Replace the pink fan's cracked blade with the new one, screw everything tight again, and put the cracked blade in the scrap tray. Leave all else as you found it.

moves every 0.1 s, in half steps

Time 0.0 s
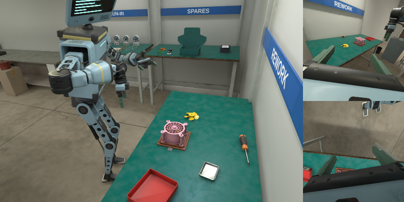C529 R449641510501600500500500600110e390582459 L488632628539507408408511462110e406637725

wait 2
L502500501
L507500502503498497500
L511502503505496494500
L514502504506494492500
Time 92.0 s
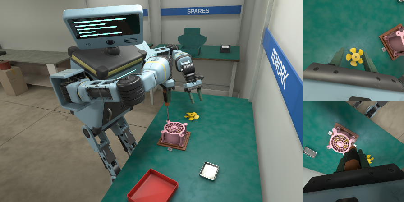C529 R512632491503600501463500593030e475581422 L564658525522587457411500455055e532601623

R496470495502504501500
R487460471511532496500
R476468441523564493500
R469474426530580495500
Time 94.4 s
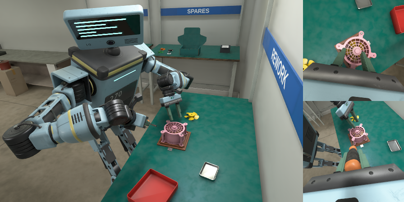C529 R483623429538567564586500449030e389599378 L523655475522588457411500454045e548636559

hold
hold
hold
L505524494
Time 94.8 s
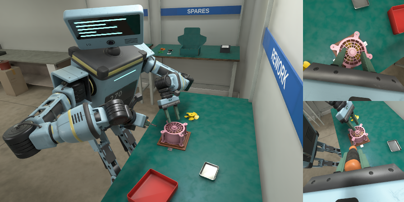C529 R483623429538567564586500449030e389599378 L521656473522588457411500454045e547636557

L507548489
L506550494
L504534499
L502516499
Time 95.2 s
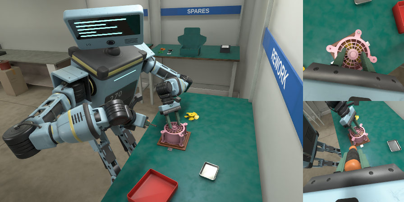C529 R483623429538567564586500449030e389599378 L522665471522588457411500454045e546639559

hold
hold
L498500501500500500460
L500500500500500500460
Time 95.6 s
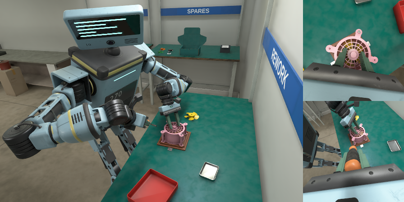C529 R483623429538567564586500449030e389599378 L522665471522588457411500454033e545640559

L500500500500500500460
hold
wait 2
L500498500
L500484500
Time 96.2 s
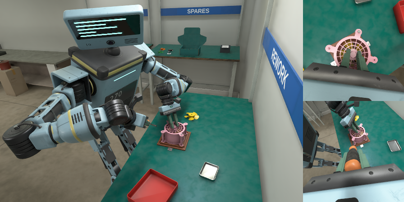C529 R483623429538567564586500449030e389599378 L522665471522588457411500454019e545640559

L500472500
L500478500
hold
hold
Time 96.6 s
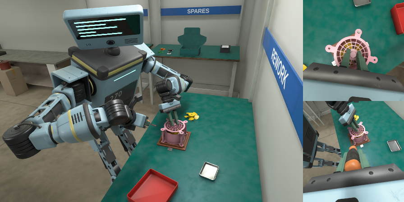C529 R483623429538567564586500449030e389599378 L522661471522588457411500454019e546638558

hold
L500488500
L501478498
L506480486
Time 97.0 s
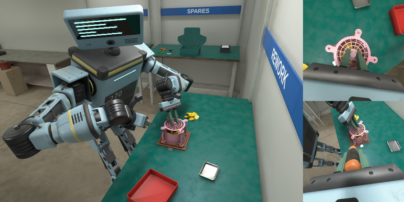C529 R483623429538567564586500449030e389599378 L522658471522588457411500454019e547637557

L515488473
L526494454
L534498439
L538500432
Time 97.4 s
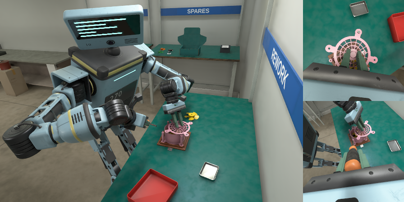C529 R483623429538567564586500449030e389599378 L528657460522588457411500454019e547635550

L539500430
L539500428
L540500427
L540500427
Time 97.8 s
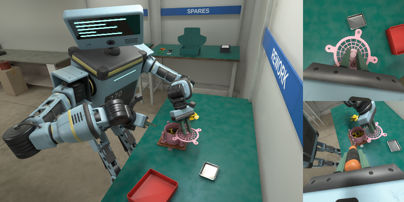C529 R483623429538567564586500449030e389598378 L537658445522588458411500454019e546633540

L541500429
L540502427
L542506425
L540516427
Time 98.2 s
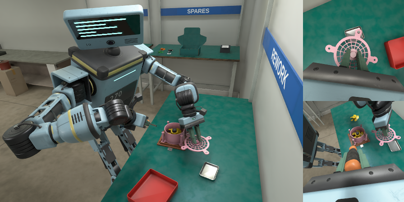C529 R483623429538567564586500449030e389598378 L545659429522588457411500454019e543629528

L538526432
L534540439
L529550445
L527558452
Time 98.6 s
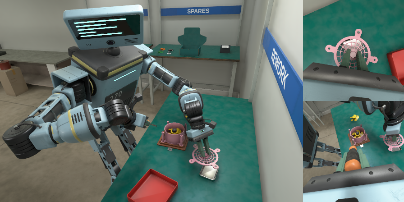C529 R483623429538567564586500449030e389599378 L552668416522588457411500454019e537627517

L525558457
L518552469
L509544483
L504536493
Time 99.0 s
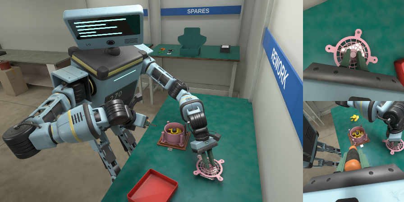C529 R483623429538567564586500449030e389598378 L555678410522588457411500454019e531628510

L501526498499500498526
L502514499
hold
hold
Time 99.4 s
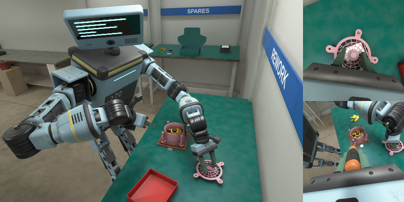C529 R483623429538567564586500449030e389599378 L556681410523587457411501454045e530629509

hold
hold
L497466505503508497500
L493434511508520493497
L490428522518546482500
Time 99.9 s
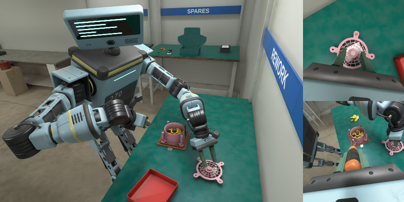C529 R483623429538567564586500449030e389599378 L555672411522588458407506464042e532626510

L483444532527572473500
L479454540531584470500
L475460543531588472500
L473470550530588474500
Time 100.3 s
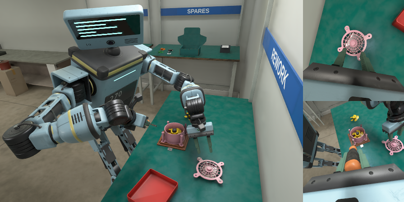C529 R483623429538567564586500449030e389599378 L550662420518592465408528528042e539618515

L470480553530590474497
L468492558528592477500
L466498561527592479500
L467502564526592482500
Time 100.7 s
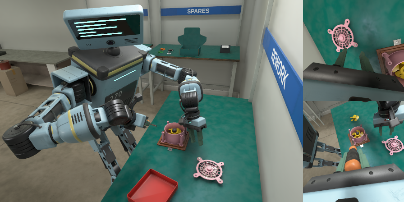C529 R483623429538567564586500449030e389599378 L543660433514595474453530583039e545614522

L465502563526592484500
L465504563524592484500
L465502563523594487500
L465502563522594489500
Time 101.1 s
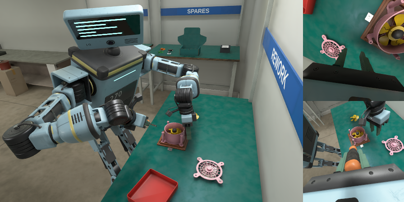C529 R483623429538567564586500449030e389599378 L536661446510598482520515597039e550610529

L467502562520594492500
L467502562519594494500
L465502563520596496500
L465500563518596497500
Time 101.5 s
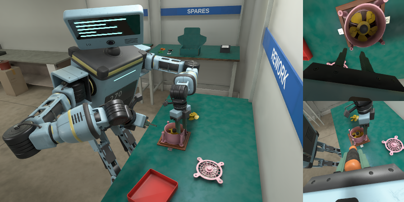C529 R483623429538567564586500449030e389599378 L528661460505599491579502561039e553607536

L465500563516596499500
L465502563515596502500
L468502558514590504500
L481500535509556503500
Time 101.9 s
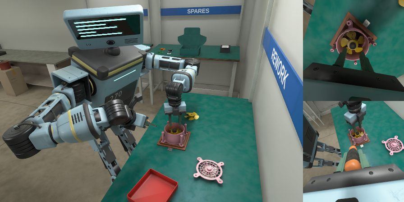C529 R483623429538567564586500449030e389599378 L521661472500600499600500499039e555605541

hold
hold
L500500500500500500500
hold
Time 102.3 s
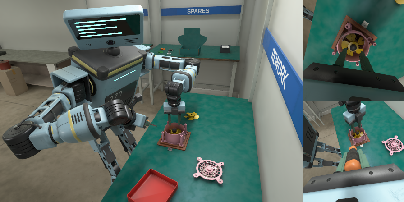C529 R483623429538567564586500449030e389599378 L521661473500600500600500496039e555605542

L500504500500500500497
L501530498
L501554498
L499554498
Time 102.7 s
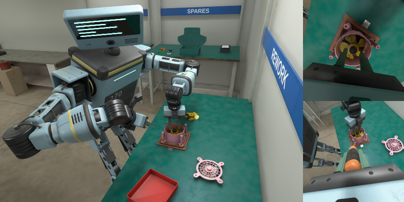C529 R483623429538567564586500449030e389599378 L521668472500600500600500496036e555608542

L500540500
L500522500
hold
hold
L498500501500500500464
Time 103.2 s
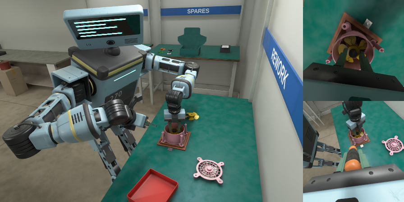C529 R483623429538567564586500449030e389598378 L521672472500600500600500496036e554611542

hold
hold
hold
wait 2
L500508500
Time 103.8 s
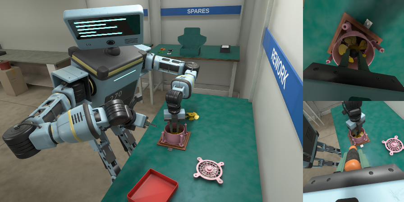C529 R483623429538567564586500449030e389599378 L521672472500600500600500496023e554611542

L500514500500492500500
L500516500500452500500
L500516500500408500500
L500516500500386500500
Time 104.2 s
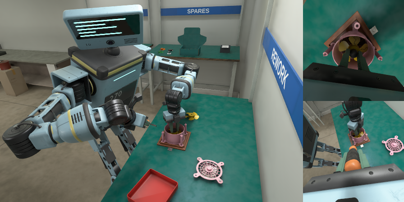C529 R483623429538567564586500449030e389598378 L521672472501600500592499539023e554612542

L502516499498390501500
L502516499498428501500
hold
L502516499500494500500
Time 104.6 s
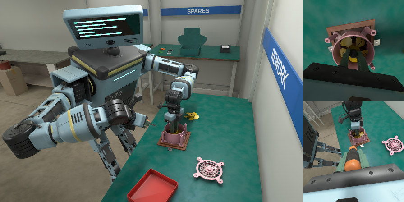C529 R483623429538567564586500449030e389599378 L521672472500600500568500573023e553615542

hold
hold
L502512499500452500500
L502508499500404500500
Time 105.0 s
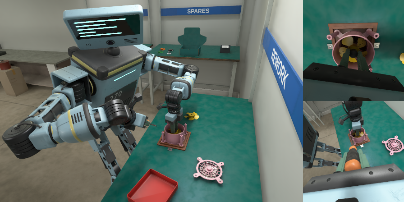C529 R483623429538567564586500449030e389599378 L521672472500600500549500587023e553615542

L502508499500384500500
L502508499498382501500
L502508499498380499500
L502508499499380498500
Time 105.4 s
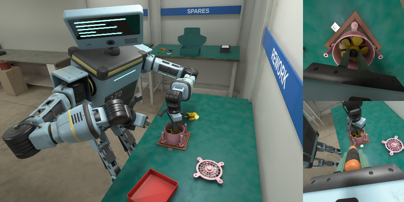C529 R483623429538567564586500449030e389599378 L521672472500600500466500594023e552620543

L502508499500380500500
L502508499500382500500
L502508499500382500500
L500506500499380498500
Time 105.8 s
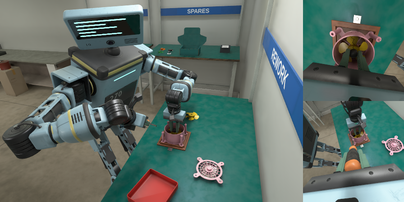C529 R483623429538567564586500449030e389599378 L521672472500600501406499535023e550625543

L500506500498380499500
L500506500498382501500
L500506500500382500500
L500506500500380500500
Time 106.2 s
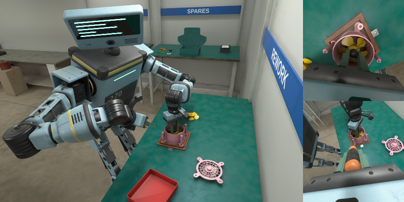C529 R483623429538567564586500449030e389599378 L521672472500600500413500451023e548631543

L500506500500380500500
L500506500498382501500
L500506500500382500500
L500506500500382500500
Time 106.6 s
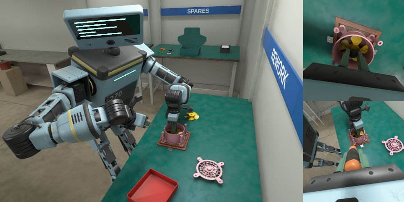C529 R483623429538567564586500449030e389599378 L521672472500600500480500402023e544637543

L500506500500380500500
L500506500498388501500
L500506500498430501500
L499506498500474500500
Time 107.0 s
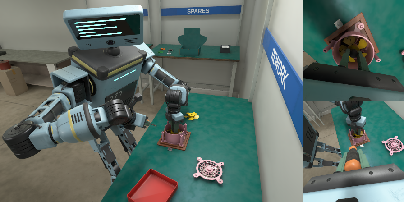C529 R483623429538567564586500449030e389599378 L521672473501600500542500409023e540643542

L499506498500494500500
hold
hold
L500502500
L500498500501508502511e513484502
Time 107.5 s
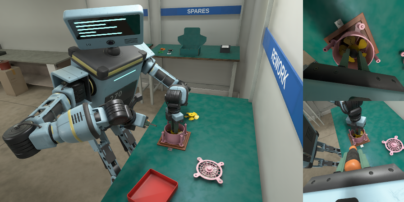C529 R483623429538567564586500449030e389599378 L521672472501600500543500410023e540643542

L499498498500548500500e544436506
L500498500500592500500e565390507
L501500504500612500500e552398505
L501502504501616502500
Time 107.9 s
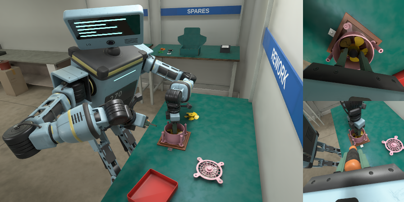C529 R483623429538567564586500449030e389598378 L521672472501600500489500401034e550626543

L500500500501618502500
L500500500502618499500
L500500500500618500500
L500500500501618502500
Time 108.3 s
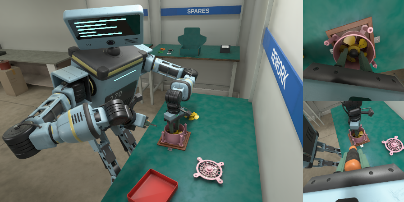C529 R483623429538567564586500449030e389599378 L521672472500600500417500444034e552621543

L500500500500618500500
L500500500500616500500
L500500500500616500500
L500500500500618500500e505474496
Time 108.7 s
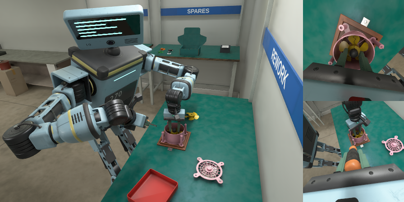C529 R483623429538567564586500449030e389599378 L521672472500600500404500527034e553617543

L500500500502618499500
L500500500500616500500
L500500500501616502500
L501500502500618500500
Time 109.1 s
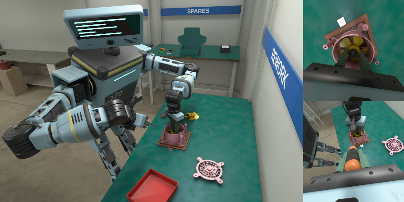C529 R483623429538567564586500449030e389598378 L521672472500600500458500591034e554612542

L500500500500618500500
L500500500502618499500
L500500500502618499500
L500500500500616500500
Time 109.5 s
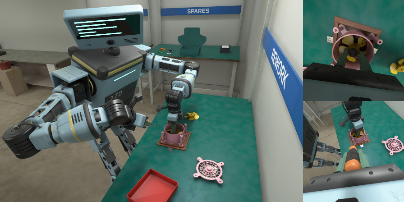C529 R483623429538567564586500449030e389598378 L521672472501600500543500590034e554609541

L500500500501616502500
L500500500500618500500
L500500500500618500500e503480495
L500500500502610499466
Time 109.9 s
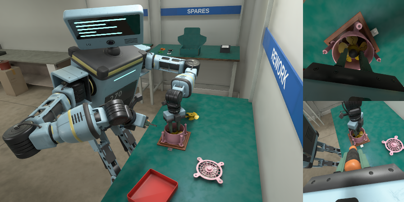C529 R483623429538567564586500449030e389599378 L521672472500600500596500526034e555606541

L500500500502568499500
L500500500500526500500
L500500500
L500500500500492500500
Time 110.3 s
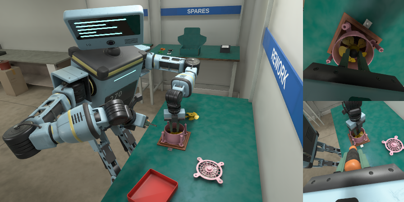C529 R483623429538567564586500449030e389599378 L521672472500600500600500495024e555605541

L500504500500450500500
L500506500500408500500
L500508500500388500500
L500508500498382501500
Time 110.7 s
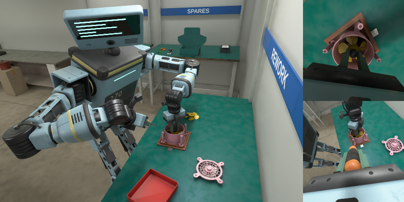C529 R483623429538567564586500449030e389599378 L521672472500600501588500548024e555607541

L500508500498380501500
L502508499500382500500
L502508499500382500500e497514503
L502506499499380498500e497512503
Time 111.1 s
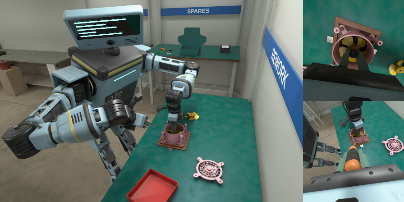C529 R483623429538567564586500449030e389599378 L521672472500600501520499598024e554610541

L502506499499380498500
L502506499499382498500
L502506501498382499500
L502506501498382499500
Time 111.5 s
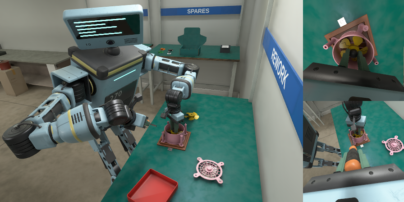C529 R483623429538567564586500449030e389598378 L521672472500600500438500579024e553614542

L502506501500380500500
L502506501502380499500
L502506501502382499500e496516501
L502506501499382498500
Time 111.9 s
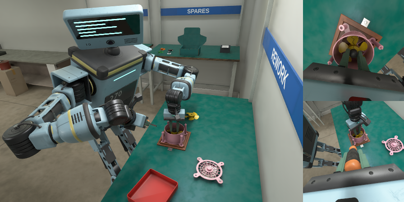C529 R483623429538567564586500449030e389598378 L521672472500600500400500504024e553618543

L501506502499380498500
L501506502500380500500
L501506502500382500500
L501506502502382499500
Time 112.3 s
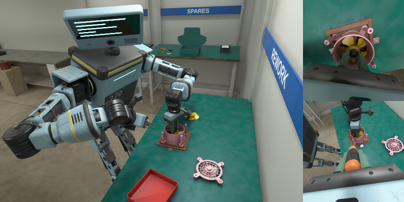C529 R483623429538567564586500449030e389598378 L521672472500600499433500426024e551622543

L501506502502382501500
L501506502501382502500
L501506502500380500500e492522502
L499506502500388500500
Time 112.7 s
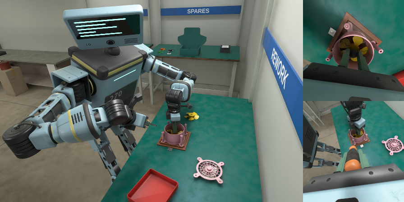C529 R483623429538567564586500449030e389598378 L521672472500600500513500401024e549627543

L498506501500430500500
L498506501500472500500
hold
hold
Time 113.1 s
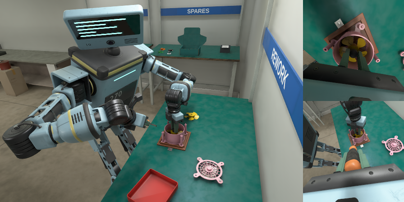C529 R483623429538567564586500449030e389598378 L521672472501600500543499410024e548629543

L500502500
L500498500501508502510
L500498500501548502500
L500498500500592500500
